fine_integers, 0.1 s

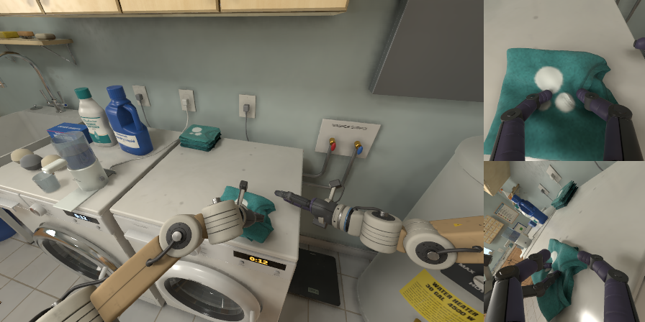R 488 -198 74, 76 60 -26, 24 -62 -75, 39, tips 0 -29 146, 0 27 147. L 490 -84 21, 63 -30 -71, -43 -90 0, 35, tips 0 26 146, 0 -26 146. Base. Head -9 36. Camera 112 -16 491, 80 -12 -58, -15 -99 0
48787,-19824,7393,-19675,2155,-10838,3920,0,-2852,14633,0,2728,14689,49019,-8368,2131,26965,-6120,11014,3510,0,2598,14598,0,-2572,14636,0,0,0,-1509,6204

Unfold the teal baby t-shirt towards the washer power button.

48780,-19808,7397,-19668,2154,-10840,3979,0,-2878,14638,0,2764,14697,49019,-8418,2063,26962,-6124,11008,3500,0,2633,14549,0,-2540,14674,-320,-825,27,-1514,6204
